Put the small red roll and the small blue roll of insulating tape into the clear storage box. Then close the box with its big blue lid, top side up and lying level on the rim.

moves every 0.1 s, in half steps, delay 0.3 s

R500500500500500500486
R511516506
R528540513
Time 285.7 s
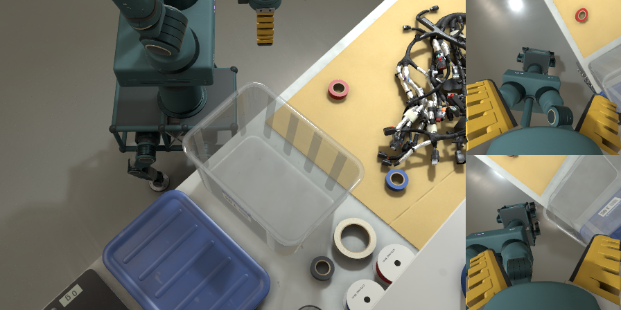C565 R519724437500600500501500400087e437691451 L536711512500600500501500400087e478690567

R545564521500502500500
R554576525
R559584528500502500500
R559586528500502500500
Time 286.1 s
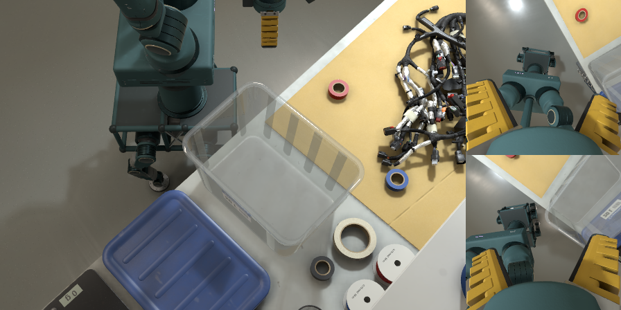C565 R522729439500600500501500400078e439691450 L536711512500600500501500400087e478690567

R559586528
R559588528501502498500
R559586528
R559584528500504497500
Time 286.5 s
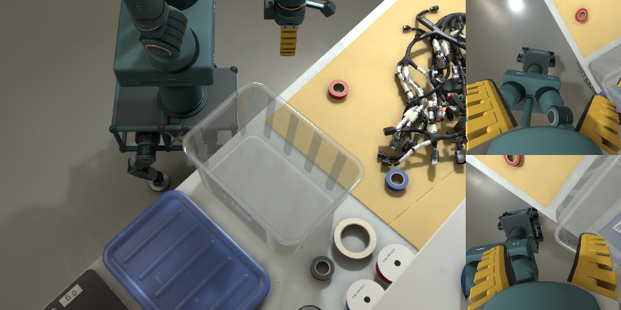C565 R534746445499600500499500400074e449691447 L536711512500600500501500400087e478690567

R559586528
R559586528500502500500
R558584526500502500500
R560586527
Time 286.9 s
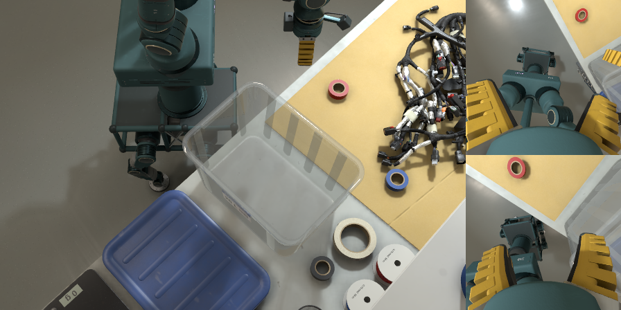C565 R546764451500600500497500400074e463692444 L536711512500600500501500400087e478690567

R559586528500502497500
R559586528
R559586528501502498500
R560586527500504500500
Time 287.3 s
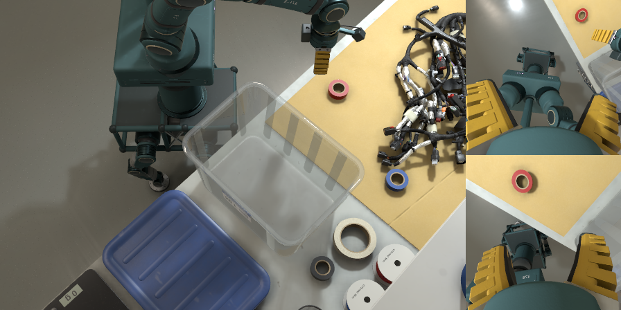C565 R558782457499600500496500400074e481697442 L536711512500600500501500400087e478690567

R558588526
R552588524
R543592519
R532596514500502497500
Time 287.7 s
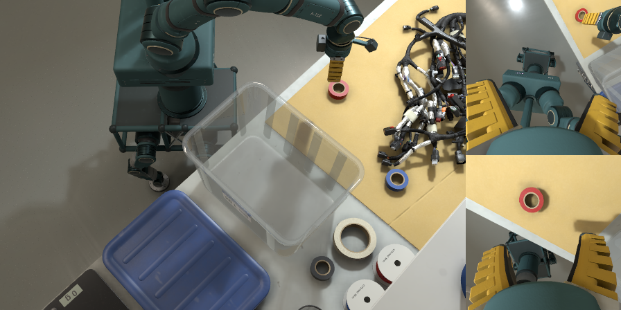C565 R571801463499600500494500400074e500706443 L536711512500600500501500400087e478690567

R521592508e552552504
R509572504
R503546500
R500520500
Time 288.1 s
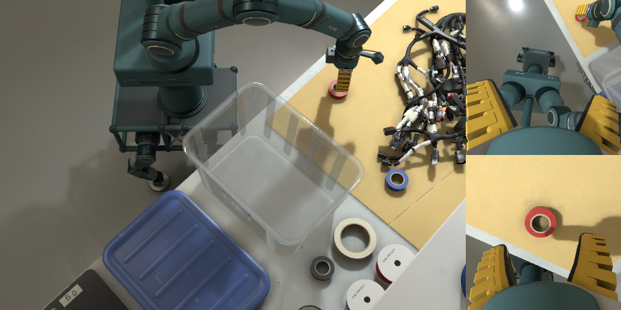C565 R579820467500600500493500400074e515717446 L536711512500600500501500400087e478690567

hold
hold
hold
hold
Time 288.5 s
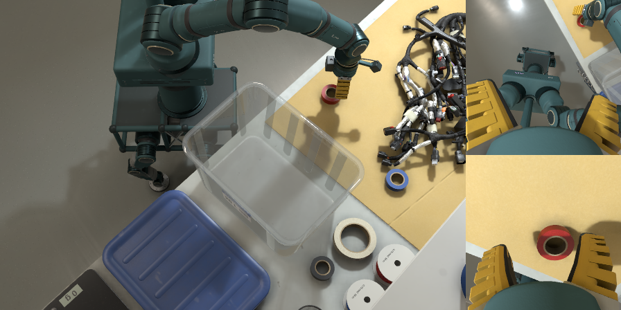C565 R580829467500600500493500400074e520723446 L536711513500600500501500400087e478690567

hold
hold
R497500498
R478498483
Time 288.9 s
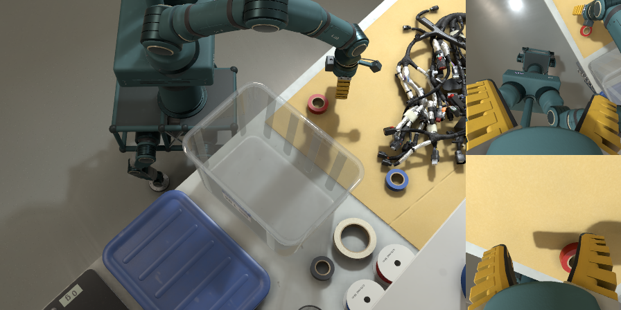C565 R580829467500600500493500400074e520723446 L536711512500600500501500400087e478690567

R455498467
R437496454
R431498449
R437498454
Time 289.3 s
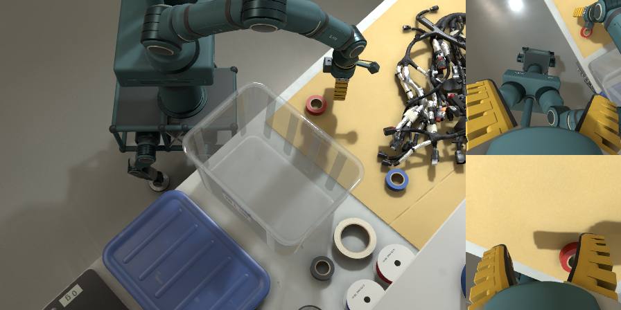C565 R577828465500600500493500400074e519722445 L536711513500600500501500400087e478690567

R452498464
R473498480
hold
hold
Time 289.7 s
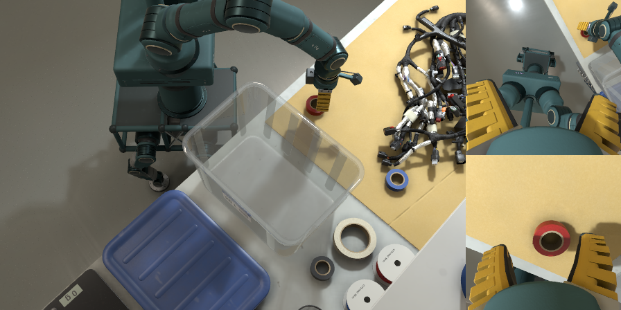C565 R564828455501600500493500400074e511716440 L536711512500600500501500400087e478690567

hold
hold
R500524500
R500548500
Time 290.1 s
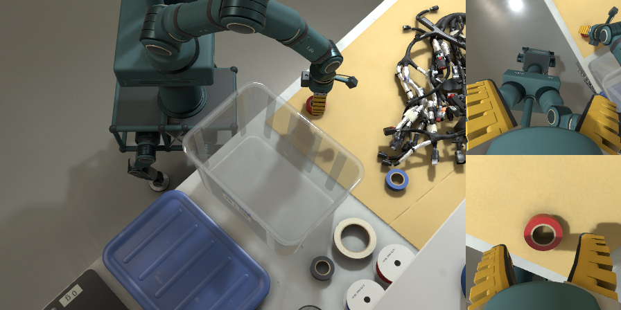C565 R561828454500600500493500400074e508715439 L536711512500600500501500400087e478690567

R500556500
R503546500500500500476
R500528500
R500512500
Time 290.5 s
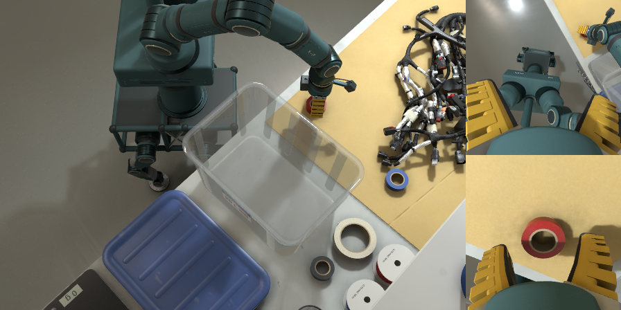C565 R561834454500600500493500400074e511717439 L536711512500600500501500400087e478690567

hold
hold
hold
hold
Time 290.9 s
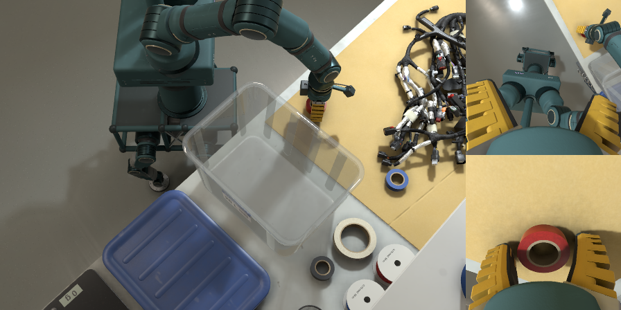C565 R562839454500600500493500400059e515721440 L536711512500600500501500400087e478690567

hold
R500500500500500500490
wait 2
R497468498
R495434496
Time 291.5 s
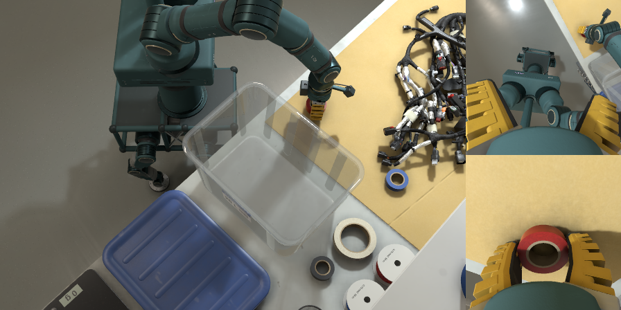C565 R562839453500600500493500400055e515721440 L536711512500600500501500400087e478690567

R493406490500502500500
R488400483
R484396478502504501500
R481392476502506501500
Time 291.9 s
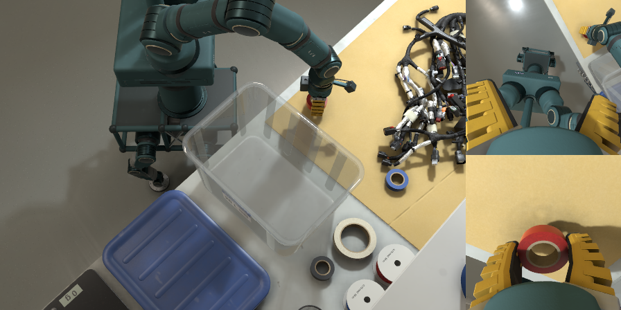C565 R561830453500600500493500400054e511717439 L536711512500600500501500400087e478690567

R479394475500506500500
R482394474500506500500
R482396474499506502500
R482398474499506502500
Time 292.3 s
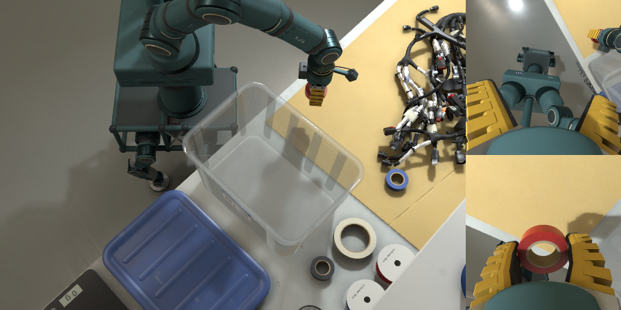C565 R557808448500600500489500401054e496706438 L536711512500600500501500400087e478690567

R480394473500506500500
R477400471502506501500
R469410457
R458426442499506502500
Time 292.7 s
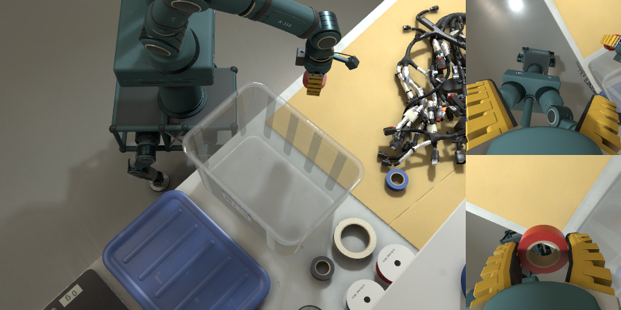C565 R553786443500600500485500401054e481698440 L536711512500600500501500400087e478690567

R445452427500506500500
R436478418500506500500
R431498412
R434504411499504502500
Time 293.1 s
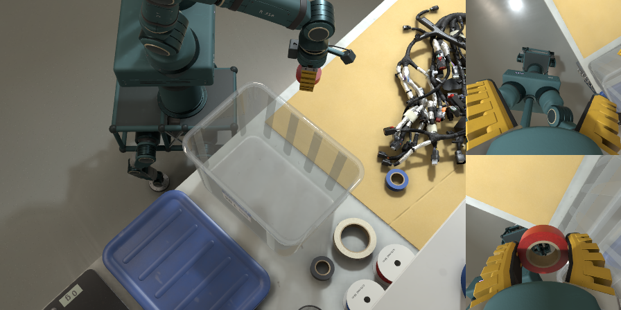C565 R546769433500600500481500402054e468694442 L536711512500600500501500400087e478690567

R434504411499504502500
R434504414500504500500
R433504413500504500500
R438504416500504500500
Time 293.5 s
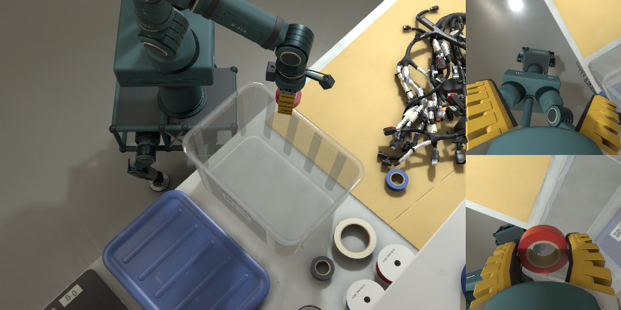C565 R533768415500600500478500402054e458693443 L536711512500600500501500400087e478690567

R448502429499504502500
R458502446
R477502471
R493500490
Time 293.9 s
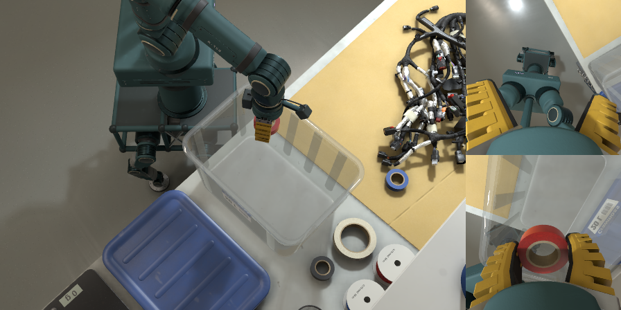C565 R519769397500600501476501403054e454692443 L536711512500600500501500400087e478690567

hold
hold
R500530500
R500562500
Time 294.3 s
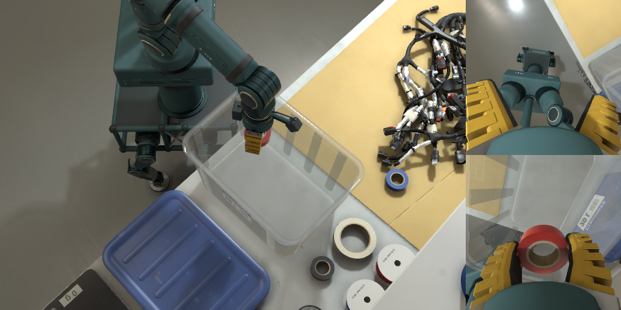C565 R515769392500600500475500403054e454693442 L536711512500600500501500400087e478690567

R500588500
R502598501
R499606502
R500604500
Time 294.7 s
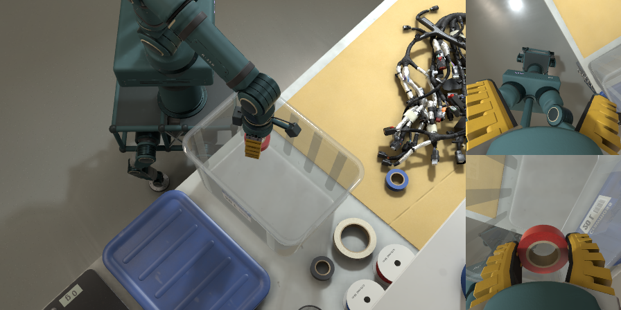C565 R515777392500600500475500403054e456693441 L536711512500600500501500400087e478690567

R500602500
R500606500
R500606500e549536457
R500604500
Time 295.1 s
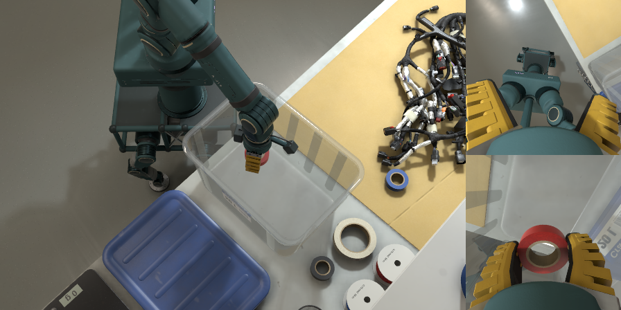C565 R515799392499600500475500403054e464696435 L536711512500600500501500400087e478690567

R498598499
R499590502
R499574502
R500556500
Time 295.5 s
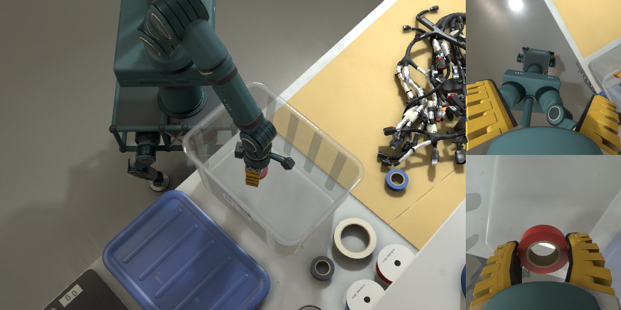C565 R515821392499600500475500403054e476704427 L536711512500600500501500400087e478690567

R500538500
R500530500498502499517
R500518500
R500508500500500500500
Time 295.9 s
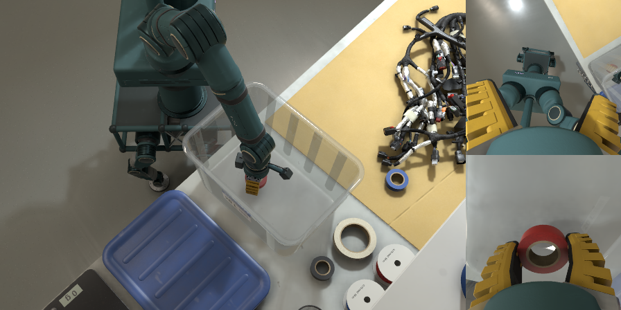C565 R515836392500600500475500403054e484713420 L536711512500600500501500400087e478690567

hold
hold
hold
hold
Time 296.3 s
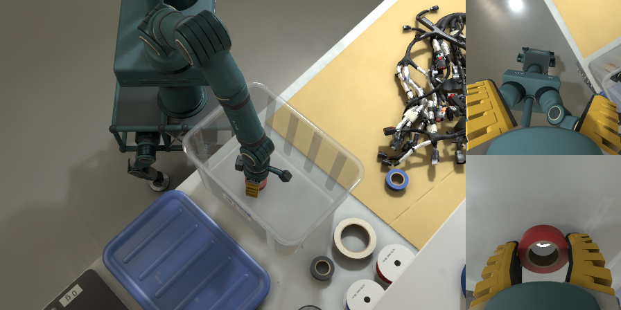C565 R515839392500600500475500403058e487715418 L536711512500600500501500400087e478690567

hold
hold
R500468500
R500434500500502500500
R500406500500502497500
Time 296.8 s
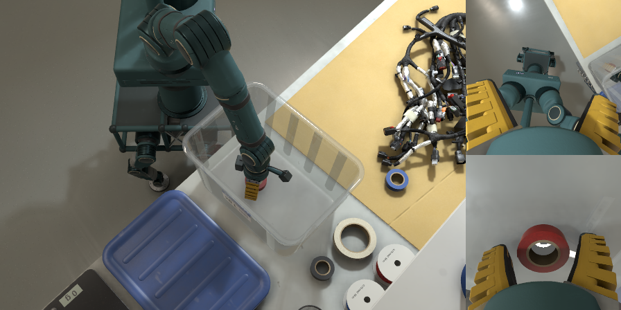C565 R515839392500600500475500403074e486715418 L536711512500600500501500400087e478690567

R500394500500502497500
R500388500498502499500
R500388500500504500500
R501388498500504500500
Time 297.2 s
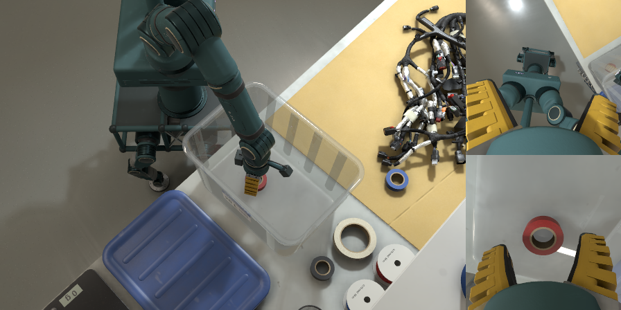C565 R515828392501600500474500404074e480708423 L536711513500600500501500400087e478690567

R501388498
R502388501500502500500
R502390501500504500500
R513392500498504499500
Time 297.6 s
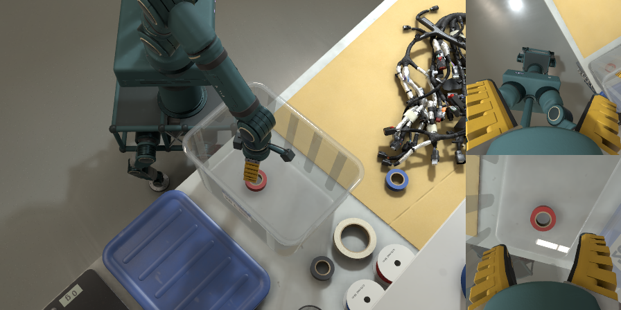C565 R515804392502600499471499404074e467698433 L536711513500600500501500400087e478690567

R526396499498506499500
R553412502498508496500
R579436504498510496500
R601466505498512496500
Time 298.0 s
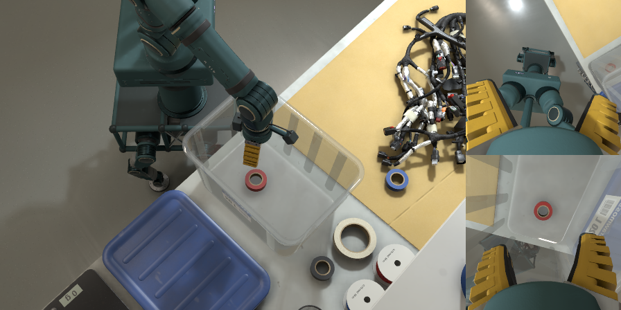C565 R516781392502600498469499405074e457694441 L536711513500600500501500400087e478690567

R614490505495514496500
R614504505496514495500
R612506506496514495500
R612506506495512494500
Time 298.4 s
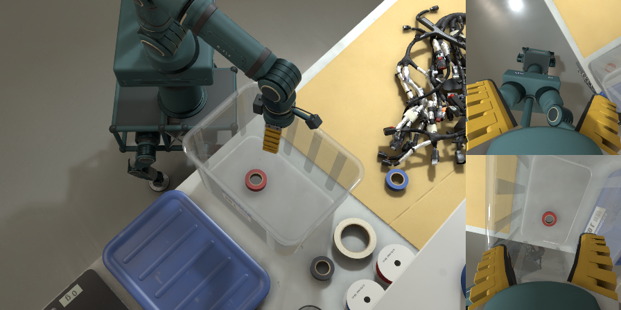C565 R530766393505600496463498407074e461694440 L536711513500600500501500400087e478690567

R615506506495512494500
R612506503495514494500
R614508505495514494500
R612518506495516494500
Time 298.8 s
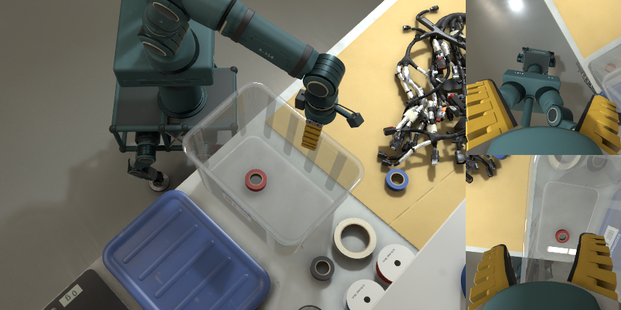C565 R554767394507599493454497411074e477700435 L536711512500600500501500400087e478690567

R610530507493518492500
R596548504493522490500
R586568502491524488500
R572586501491528488500
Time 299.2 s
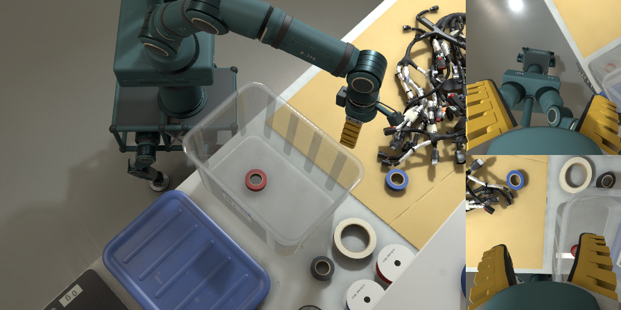C565 R577769395510599489445496417074e495709433 L536711512500600500501500400087e478690567

R562596501491528488500e554550505
R553602502490530487500e551550505
R548604499490530487500
R546606499491528488500
